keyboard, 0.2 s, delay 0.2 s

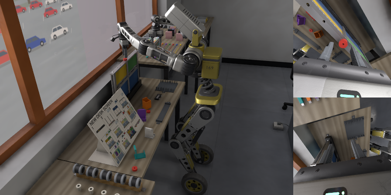R 50 706 2104, 0 100 -1, 94 0 -33, 52. L -189 687 1850, 0 100 0, -28 0 96, 51. Base. Camera 1055, -2 50 87, 100 4 0

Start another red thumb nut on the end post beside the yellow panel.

L> d5 r11 s42 i4 e2 l1 z5
